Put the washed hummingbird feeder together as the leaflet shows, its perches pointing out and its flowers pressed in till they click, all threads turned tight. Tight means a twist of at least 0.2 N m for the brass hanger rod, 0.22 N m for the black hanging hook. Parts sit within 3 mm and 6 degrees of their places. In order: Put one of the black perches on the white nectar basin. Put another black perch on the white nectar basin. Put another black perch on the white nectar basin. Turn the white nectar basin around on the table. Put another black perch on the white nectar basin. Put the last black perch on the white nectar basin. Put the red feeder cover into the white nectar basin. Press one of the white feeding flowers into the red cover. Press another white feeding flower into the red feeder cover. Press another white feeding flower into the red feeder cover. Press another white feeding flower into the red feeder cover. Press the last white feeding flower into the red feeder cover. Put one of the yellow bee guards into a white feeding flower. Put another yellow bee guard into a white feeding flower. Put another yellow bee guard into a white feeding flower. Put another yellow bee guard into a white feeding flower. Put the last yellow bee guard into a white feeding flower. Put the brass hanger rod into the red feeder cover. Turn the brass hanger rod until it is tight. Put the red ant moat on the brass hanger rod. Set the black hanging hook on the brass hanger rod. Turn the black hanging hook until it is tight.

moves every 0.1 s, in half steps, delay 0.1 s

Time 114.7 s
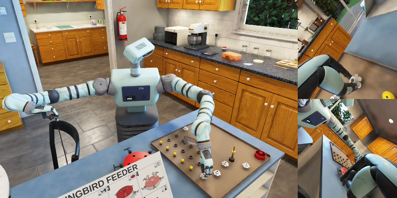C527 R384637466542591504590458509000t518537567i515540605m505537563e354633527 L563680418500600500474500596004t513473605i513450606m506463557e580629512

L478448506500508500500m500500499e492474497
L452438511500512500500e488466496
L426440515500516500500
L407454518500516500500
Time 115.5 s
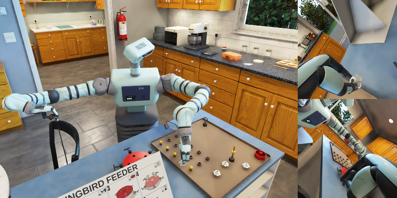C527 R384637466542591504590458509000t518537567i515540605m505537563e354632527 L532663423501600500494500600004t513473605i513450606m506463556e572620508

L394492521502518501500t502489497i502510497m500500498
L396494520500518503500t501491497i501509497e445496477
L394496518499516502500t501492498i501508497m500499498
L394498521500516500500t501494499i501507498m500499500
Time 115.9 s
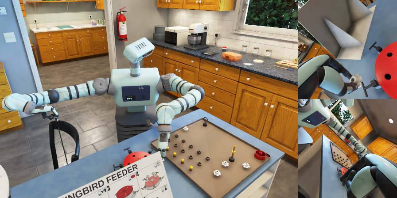C527 R384637466542591504590458509000t518537567i515540605m505537563e354632527 L508662426500600500508500600004t513473605i513450606m506463554e561619503

L394502521500518500500t501493498m500500501
L396508520499518502500t501493498i501506498
L408516516499516502500m500501501
L429526515499514502500t501493498i501507498
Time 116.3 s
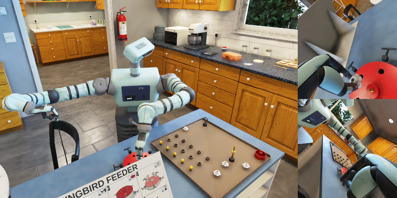C527 R384637466542591504590458509000t518537567i515540605m505537563e354632527 L484664430501600500521500598004t513473605i514450606m506463555e547621499

L457526511499510502500t501492498i501509498
L484512505t501493498i501508498m500500499
Lt500494499i500507498m499500500
hold
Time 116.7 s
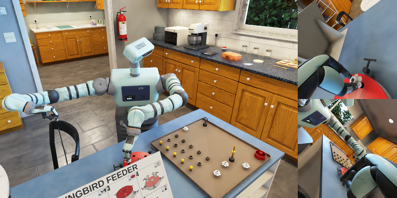C527 R384637466542591504590458509000t518537567i515540605m505537563e354632527 L476669431500600500526500597004t513473605i514450606m506463555e543623499

Li501506498m500500501
Lt501493498
hold
L505498504
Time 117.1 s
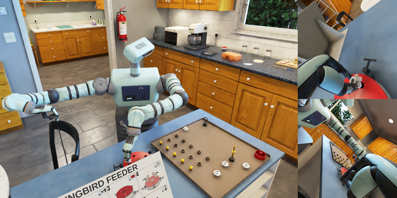C527 R384637466542591504590458509000t518537567i515540605m505537563e354632527 L476669431500600500526500597004t513473605i513450606m505463556e543623499

L505502506499500502500
L505504506
L505504504499500502500
L503504502499500502500
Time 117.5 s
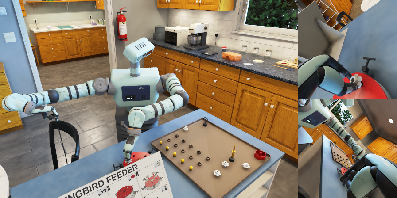C527 R384637466542591504590458509000t518537567i515540605m505537563e354632527 L477670432499600499526501597004t513473605i513450606m506463556e544624499

L500506503499500502500
L500506503
L502504504
L502502504
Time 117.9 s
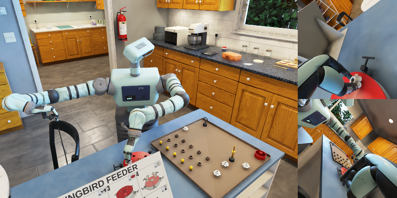C527 R384637466542591504590458509000t518537567i515540605m505537563e354632527 L477672432499600499526502596004t513473605i513450606m506463556e545625499

L503504502
L503506502
L500506503
L500508503
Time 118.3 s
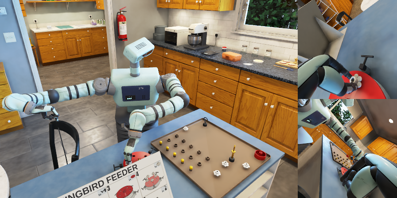C527 R384637466542591504590458509000t518537567i515540605m505537563e354632527 L477673431499600499526502596004t513473605i513450606m506463556e545626499

L503508502
L503510502
L503514502t501493498i501508497
L503516502t501491498i501510497m500500499
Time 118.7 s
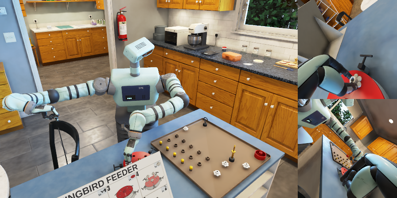C527 R384637467542591504590458509000t518537567i515540605m505537563e354632527 L477674432498600498526502596004t513473605i513449606m506463556e545627499

Li501511496m500499498
Lt501490497i502512496
Lt501489497i502513496
Lm500500499
L502514501500500500500
Lt501491498i502510497
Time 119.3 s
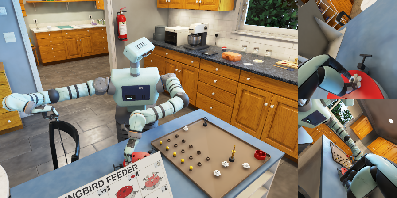C527 R384637467542591504590458509000t518537567i515540605m505537563e354632527 L477674432498600498526502596004t513473605i513450606m506462553e544627499

L502508501t500497499i500503499
L502502501t500501500i500499500m500500501
L502500501i500498500
L503498502t500502500i500497500e496494499
L505486504t500502500i499497500
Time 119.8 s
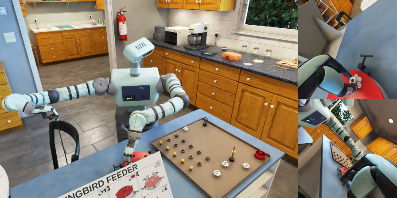C527 R384637466542591504590458509000t518537567i515540605m505537563e354632527 L477674431498600499526502596006t513474605i513448606m506462554e545626499

L508472503500498500500t500506500i499493500m500500501
L527462500500494500500t500506500i500493500m500499503
L551462498500488500500t500504500i500495500m500501505
L578472496500484500500i500498500
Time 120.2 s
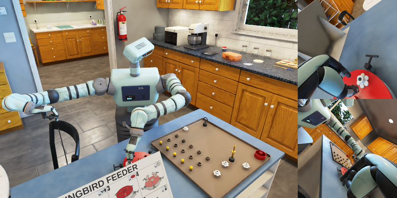C527 R384637466542591504590457509000t518537567i515540605m505537563e354632527 L482668431498600499521502598016t513480605i513441606m506462557e549622500

L596480494500482500500m500500502
L603486492500482500500i500501500m500500502
L604492490501480498500
L603496492503480500500
